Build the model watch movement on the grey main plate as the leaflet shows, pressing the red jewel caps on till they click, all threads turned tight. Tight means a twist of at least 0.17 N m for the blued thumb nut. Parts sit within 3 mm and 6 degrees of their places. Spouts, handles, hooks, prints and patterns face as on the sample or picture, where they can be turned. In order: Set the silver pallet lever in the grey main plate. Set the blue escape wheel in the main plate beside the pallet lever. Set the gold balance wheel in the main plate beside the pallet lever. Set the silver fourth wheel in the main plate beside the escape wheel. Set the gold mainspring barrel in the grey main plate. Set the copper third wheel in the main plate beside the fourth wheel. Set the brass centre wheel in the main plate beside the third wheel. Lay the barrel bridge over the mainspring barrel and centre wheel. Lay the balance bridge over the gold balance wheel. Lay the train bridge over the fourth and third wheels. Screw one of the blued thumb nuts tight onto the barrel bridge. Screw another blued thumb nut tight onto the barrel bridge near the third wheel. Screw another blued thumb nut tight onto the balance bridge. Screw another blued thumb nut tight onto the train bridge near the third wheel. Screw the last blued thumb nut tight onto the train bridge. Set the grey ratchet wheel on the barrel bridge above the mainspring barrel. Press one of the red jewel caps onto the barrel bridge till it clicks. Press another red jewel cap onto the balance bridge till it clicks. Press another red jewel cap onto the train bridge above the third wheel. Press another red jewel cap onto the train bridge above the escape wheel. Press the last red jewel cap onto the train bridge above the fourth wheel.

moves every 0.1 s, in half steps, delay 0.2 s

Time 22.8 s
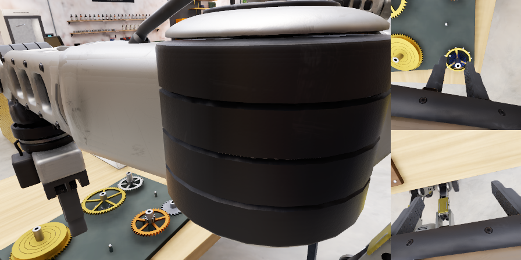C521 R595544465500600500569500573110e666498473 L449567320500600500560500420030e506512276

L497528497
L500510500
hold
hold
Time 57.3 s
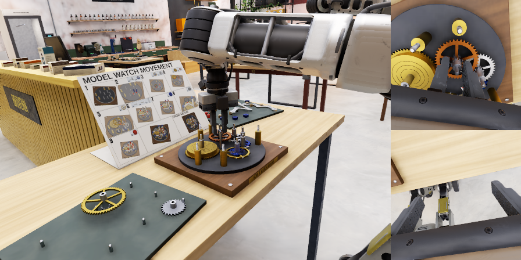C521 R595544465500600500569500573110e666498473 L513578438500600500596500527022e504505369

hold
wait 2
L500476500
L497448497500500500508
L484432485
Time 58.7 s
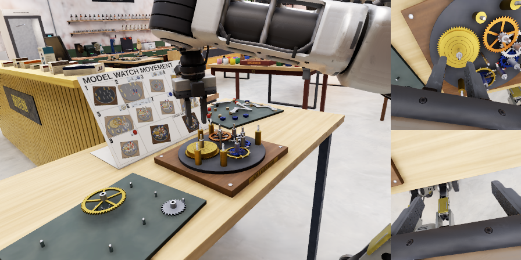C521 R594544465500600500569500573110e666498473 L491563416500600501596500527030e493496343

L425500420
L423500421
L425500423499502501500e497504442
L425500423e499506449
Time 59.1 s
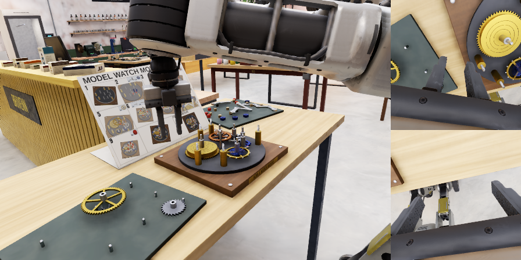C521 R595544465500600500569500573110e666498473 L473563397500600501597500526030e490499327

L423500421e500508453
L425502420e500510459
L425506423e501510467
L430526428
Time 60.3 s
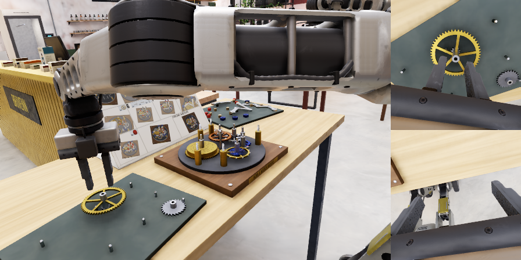C521 R595544465500600500569500573110e666498473 L443576366500600500597500524030e490506313

L500526500
L500532500
L500530500
L500522500
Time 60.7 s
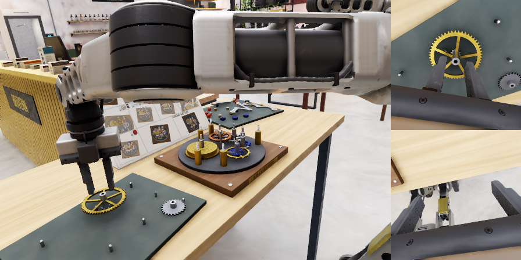C521 R594544465500600500569500573110e666498473 L443580366500600500597500524030e490508314

L500514500
hold
hold
L500500500500500500470
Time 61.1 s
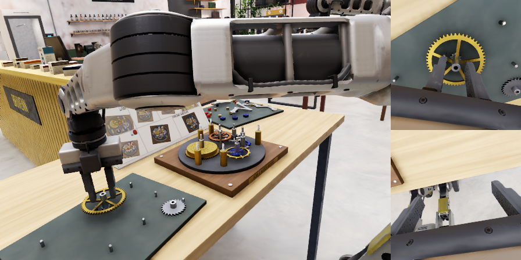C521 R594544465500600500569500573110e666498473 L443583366500600500597500524030e490509314

hold
hold
hold
hold
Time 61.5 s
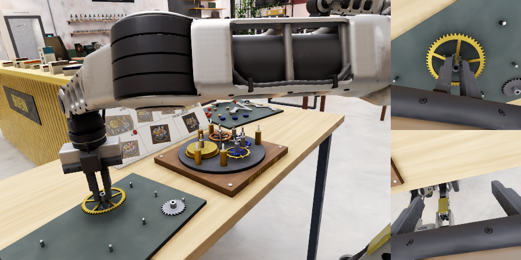C521 R595544465500600500569500573110e666498473 L443583366500600500597500524013e490509314

hold
L500478500
L500450500
L500420503
L506406506
L522408518e507460496
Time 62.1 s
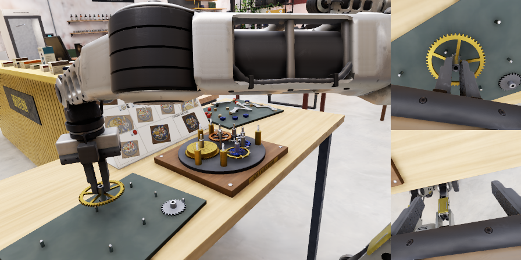C521 R594544465500600500569500573110e666498473 L443571366500600500597500524013e490506313

L542420534500498500500e506460503
L562450554500496500500
L574478562499494499500
L579494567499494499500
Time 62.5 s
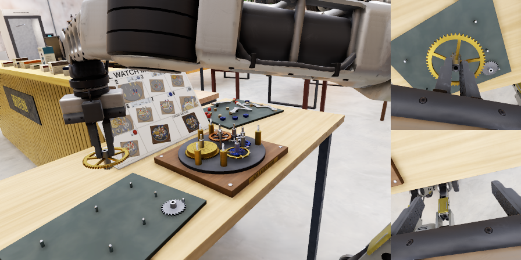C521 R595544465500600500569500573110e666498473 L452557373500600500597500526013e491499313

L581498569500494500500
L581500569500494500500
L579500567501494499500e501484545
L579500567501494499500
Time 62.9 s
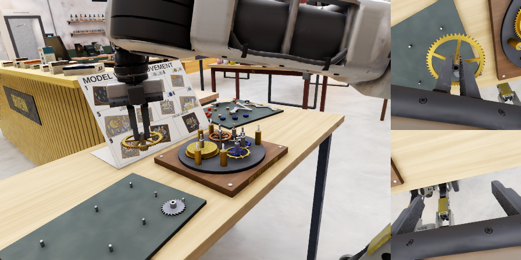C521 R595544465500600500569500573110e666498473 L471557390500600500595500531013e491496320

L579498567
L581500569500496500500
L581500569500494500500
L579500567500494500500
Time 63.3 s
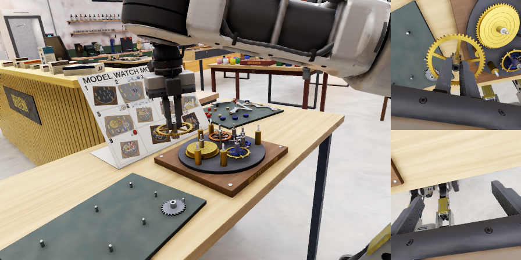C521 R594544465500600500569500573110e666498473 L486557403500600500594500534013e492493331

L579500567501494499500e519486570
L579502567501494499500
L574506562500494500500
L555518547
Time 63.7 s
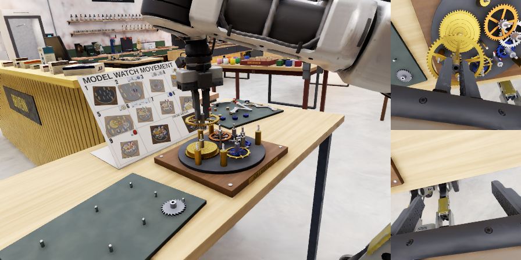C521 R594544465500600500568500573110e666498473 L504557417500600500592500538013e496491347

L532526528
L512518511
L503506503
hold
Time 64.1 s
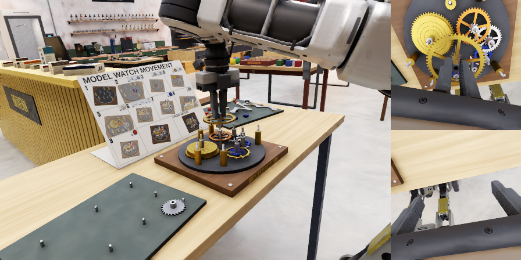C521 R594544465500600500568500573110e666498473 L512561425500600500592500540013e499493355

hold
L499506499
L500514500
L500518500
L500514500
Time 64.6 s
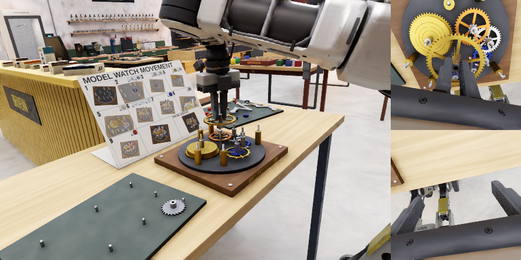C521 R595544465500600500569500573110e666498473 L512562424500600500592500540013e499493355

hold
hold
L500500500
hold
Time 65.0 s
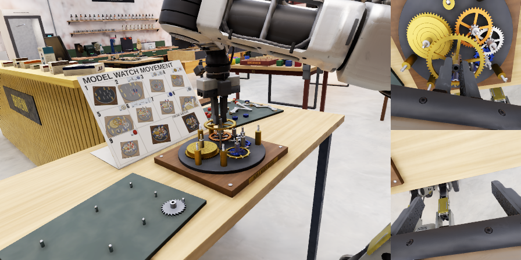C521 R594544465500600500569500573110e666498473 L512565424500600500592500539013e498494355

L500502500
L500520500
L500540500
L500552500
L500552500
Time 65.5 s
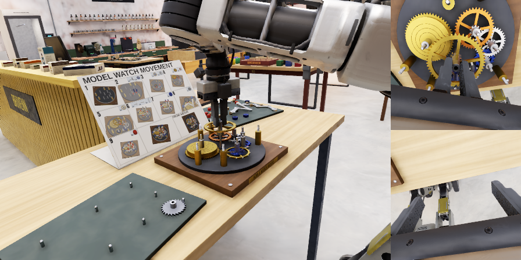C521 R594544465500600500569500573110e666498473 L512571424500600500592500539013e498497356

L500540500
L500524500500500500510
L500510500500500500509
hold
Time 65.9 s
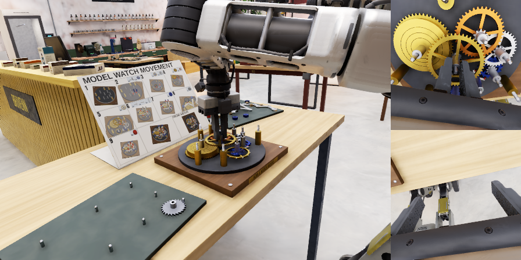C521 R594544465500600500569500573110e666498473 L512578425500600500592500539023e498501357

hold
hold
hold
hold
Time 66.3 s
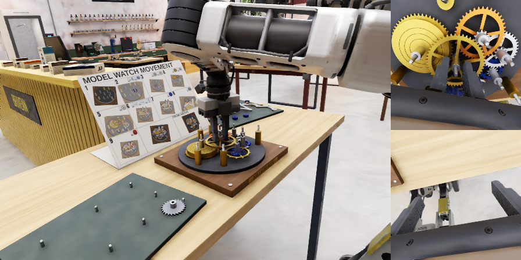C521 R595544465500600500569500573110e666498473 L512578425500600500592500539022e498501357

hold
L500480500
L500456500
L500432500
L500420500e507456487
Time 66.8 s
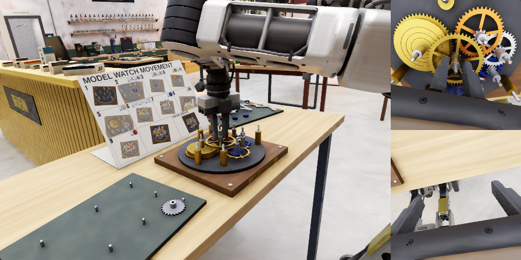C521 R594544465500600500569500573110e666498473 L512574424500600500592500540022e498499357

L500428500
L500450500
L500474500
hold
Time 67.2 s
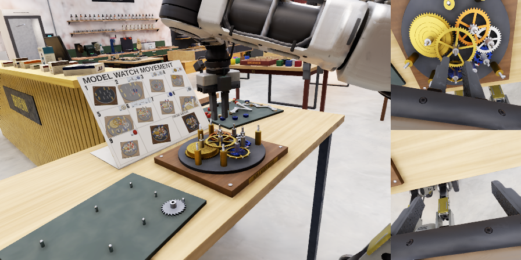C521 R595544465500600500569500573110e666498473 L512559425500600500592500539022e499492355

hold
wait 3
L500502500
hold
hold
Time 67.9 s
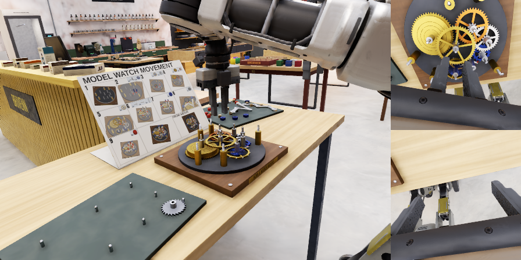C521 R595544465500600500569500573110e666498473 L512558425500600500592500539022e499491355

hold
B500500498
B500500492
B500500482
L500500500 B500500472
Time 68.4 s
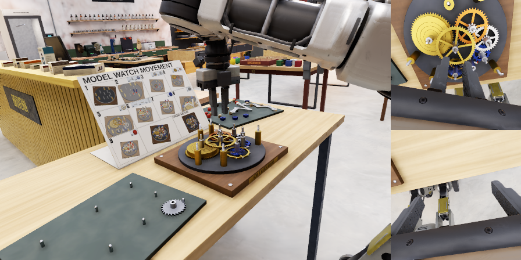C521 R595544465500600500569500572110e667498473 L513559425500600500592500539022e499491356

R501500501 L501500501 B500500463
B500500455
R503500500 B500500448
B500500441
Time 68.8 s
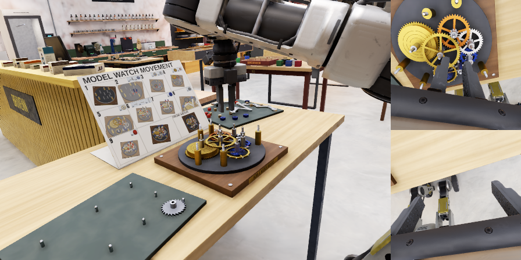C521 R607544466500600500576500564110e679498466 L521559435500600500596500529022e500491368

B500500434
L501500501 B500500429
B500500425
B500500422
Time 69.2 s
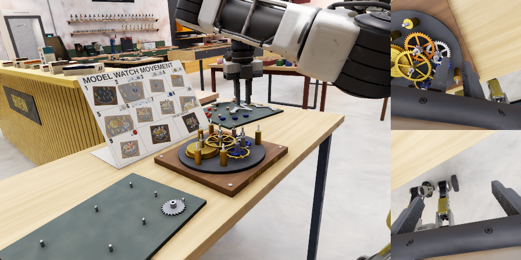C521 R629544465500600500588500548110e699499451 L538559452500600500600500509022e504491389

B500500420
B500500419
B500500419
B500500420
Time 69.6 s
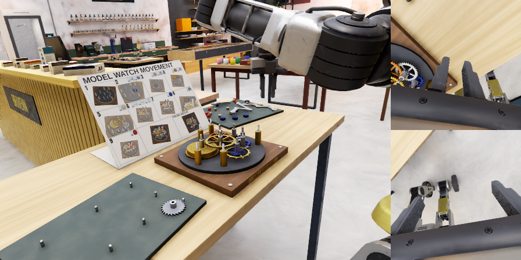C521 R654544457500600500597500526110e719499427 L563559466500600500599500485022e515491414

B500500422
B500500426
B500500431
B500500436
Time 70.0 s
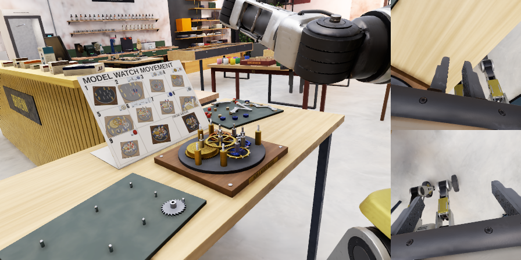C521 R677544444500600500600500503110e733499399 L590559474500600500593500462022e532491434

B500500443
B500500450
B500500458
L497500500 B500500466
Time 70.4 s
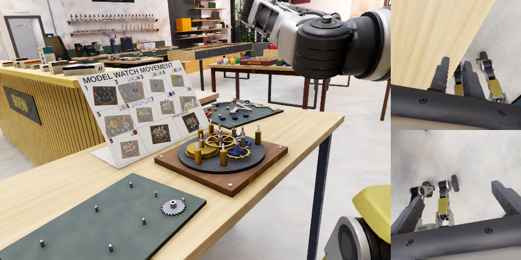C521 R693544430500600500599500483110e738499377 L613559476500600500584500445022e547491447

R499500501 B500500475
B500500485
R499500501 L497500500 B501500494
B508500497
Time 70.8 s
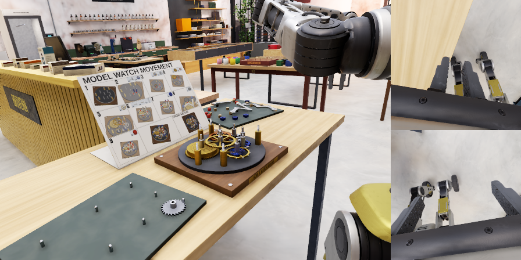C521 R697544424500600500597500477110e740499367 L621559475500600500580500440022e554491452

B521500495
B535500490
B547499487
B555499485
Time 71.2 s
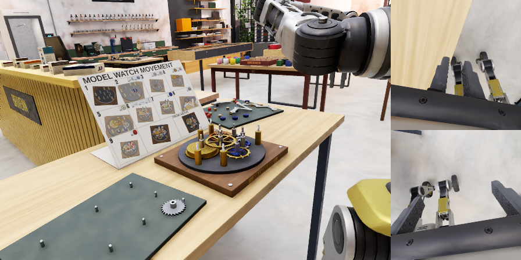C521 R700543431500600500597500475110e742498373 L624558483500600500579500439022e557491461

B559499484
B558499483
B553499485
B544500488
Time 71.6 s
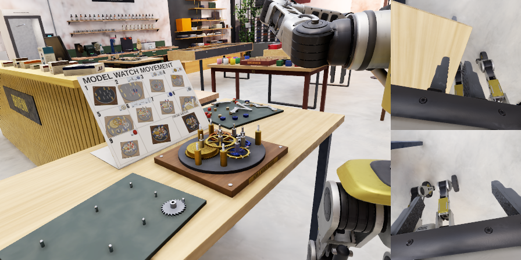C521 R710544451500600500596500471110e749498390 L637559506500600500576500435022e568491487

B532500491
B518500494
B505500499
B499500505
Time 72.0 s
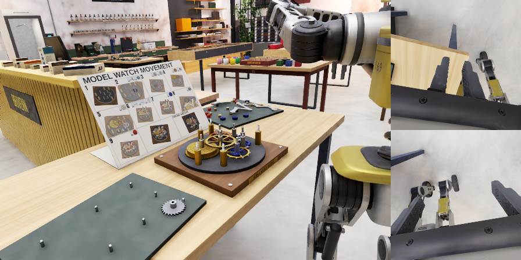C521 R716544463500600500595500468110e753498401 L645559520500600499574500433022e576491503

B499500511
B500500517
B500500522
R499500501 B500500527
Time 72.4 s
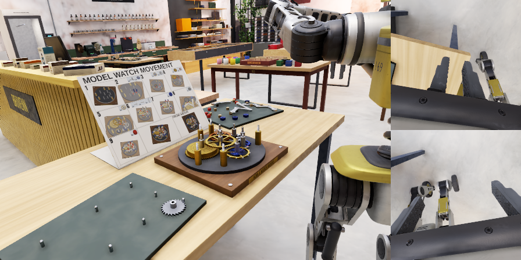C521 R714544465500600500596500472110e753498404 L640559521500600500577500436022e573491501

B501500533
B501500539
B500500544
L497500500 B500500548
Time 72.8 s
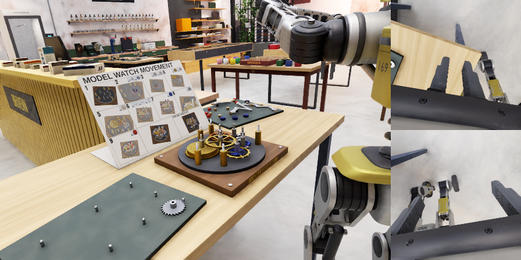C521 R707544475500600500598500482110e752498417 L628559522500600500583500444022e563491496

B500500553
B500500558
R499500501 B500500562
B500500566
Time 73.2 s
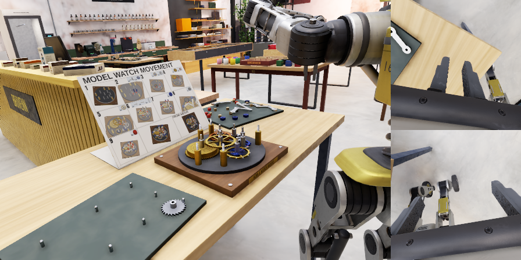C521 R695544486500600500600500496110e748498437 L610559521500600500590500456022e549491485

B500500570
B500500573
B500500575
B500500578
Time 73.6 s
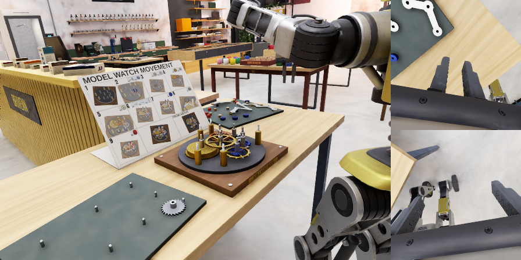C521 R676544499500600500599500517110e738498463 L586559516500600500597500476022e533491468

B500500581
L499500499 B500500582
B500500583
B500500585
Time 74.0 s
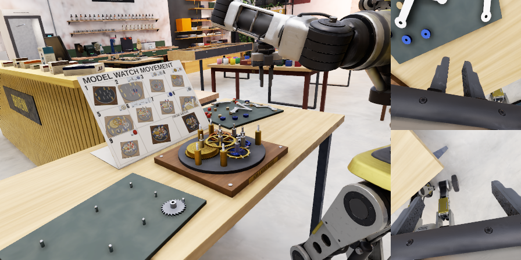C521 R651544509500600500592500540110e720498488 L559559503500600500600500500022e520491444

B500500586
B500500586
B500500585
B500500585
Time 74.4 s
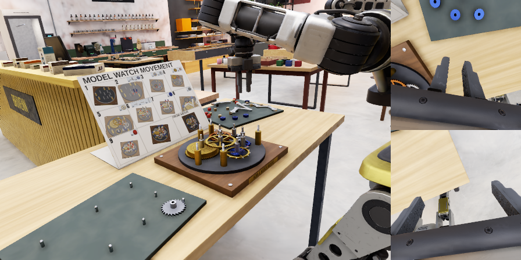C521 R623544512500600500578500562110e694498510 L535559483500600500597500526022e513491416

B500500584
B500500583
B500500581
B500500579
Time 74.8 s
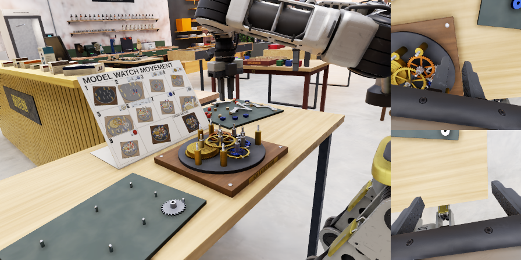C521 R592544508500600500557500582110e664498525 L516559455500600500585500552022e513491387

B500500576
B500500574
B500500571
B500500567
